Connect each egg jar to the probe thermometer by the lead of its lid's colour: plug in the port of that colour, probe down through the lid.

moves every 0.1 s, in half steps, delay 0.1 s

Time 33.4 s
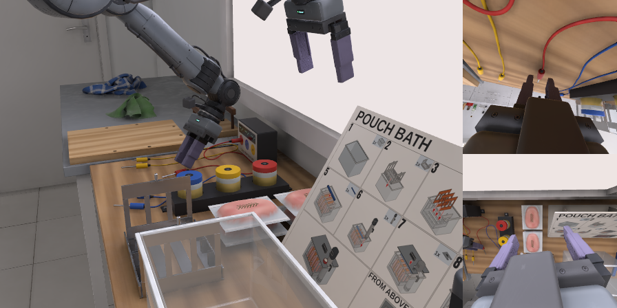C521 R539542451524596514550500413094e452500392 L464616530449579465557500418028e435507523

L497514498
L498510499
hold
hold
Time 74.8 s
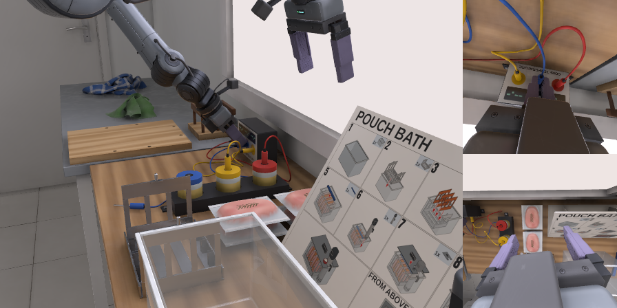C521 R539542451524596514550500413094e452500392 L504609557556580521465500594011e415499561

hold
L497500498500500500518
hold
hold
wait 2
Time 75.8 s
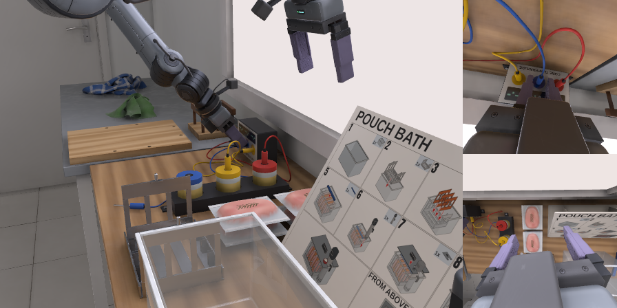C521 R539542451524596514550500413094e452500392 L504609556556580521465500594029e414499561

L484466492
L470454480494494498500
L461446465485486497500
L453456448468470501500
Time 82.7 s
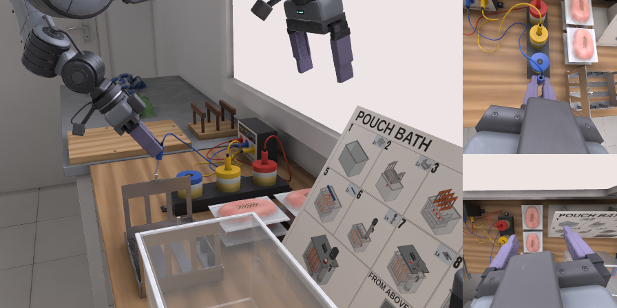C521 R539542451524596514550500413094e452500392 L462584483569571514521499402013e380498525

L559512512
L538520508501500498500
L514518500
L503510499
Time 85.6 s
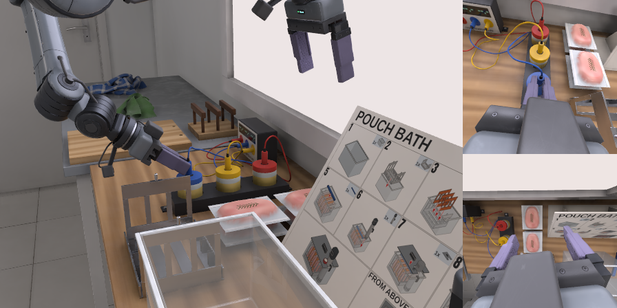C521 R539542451524596514550500413094e452499392 L472598485577560520524502403013e393503515

hold
L494510501499500504500
L497504501501500503500
L499502502
L500500500502500501500
hold
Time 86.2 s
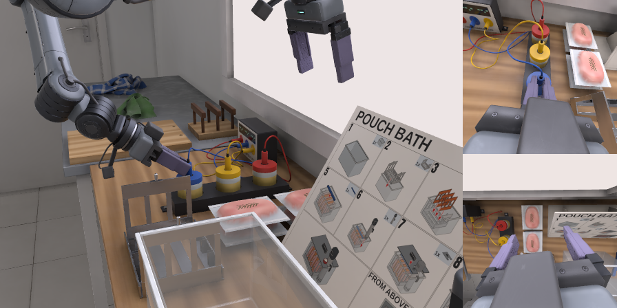C521 R539542451524596514550500413094e452500392 L472598485577561521524502403013e393503515

L499500502500500500500
hold
hold
L500500500500500500515
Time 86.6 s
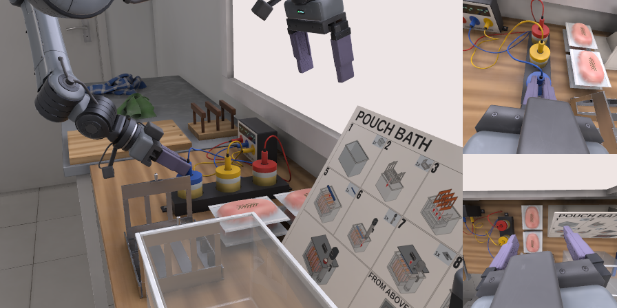C521 R539542451524596514550500413094e452500392 L472598485577560520524502403013e393503515

hold
hold
hold
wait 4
L492492497
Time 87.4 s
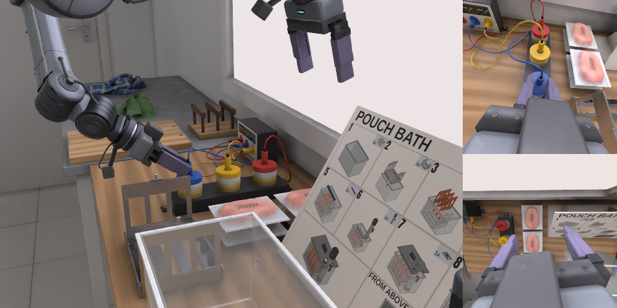C521 R539542451524596514550500413094e452500392 L472598485577560520524502403028e393503515

L482482495
L469470492
L463458490
L457448489
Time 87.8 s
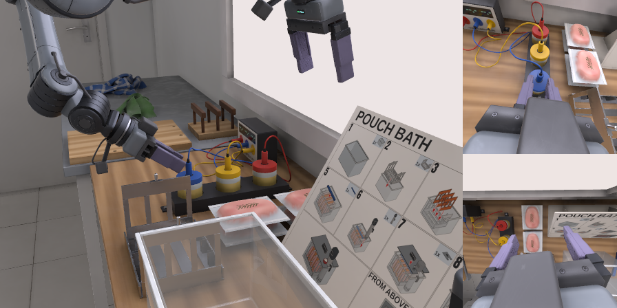C521 R539542451524596514550500413094e452500392 L468593483577561520524502403028e386501518

L454440486497500501500
L457436486
L460436488
L467442488e471482515
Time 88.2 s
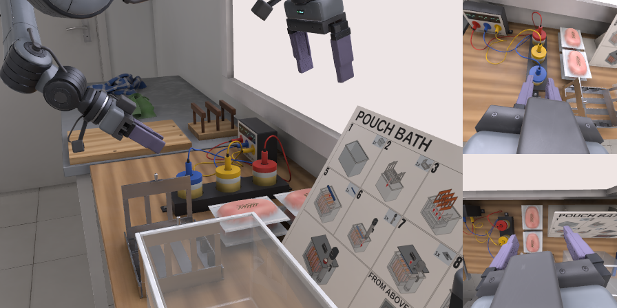C521 R539542451524596514550500413094e452500392 L458580480576561519524501403028e376496522

L475452491
L483468493500500500500
L489480495
L496490499
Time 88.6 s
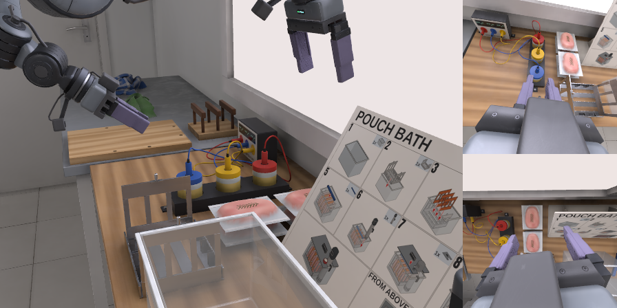C521 R539542451524596514550500413094e452499392 L452570478576562519524500403028e372493524

hold
hold
hold
hold
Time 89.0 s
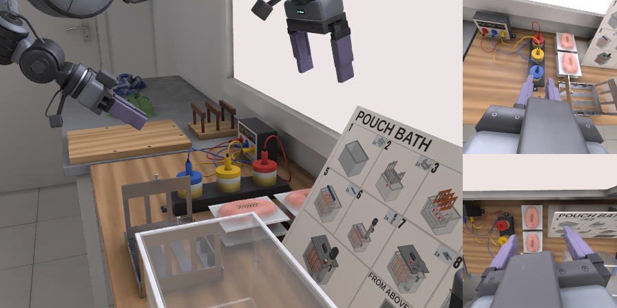C521 R539542451524596514550500413094e452499392 L452569479576562519524501403028e372493524

hold
hold
hold
hold
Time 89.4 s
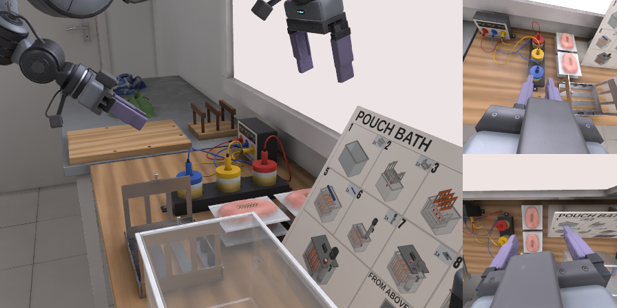C521 R539542451524596514550500413094e452499392 L452570479576562519524500403028e372493524

hold
hold
hold
hold
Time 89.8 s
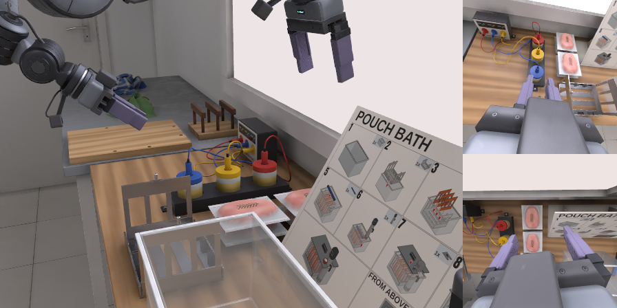C521 R539542451524596514550500413094e452499392 L452570479576562519524500403028e372493524

done
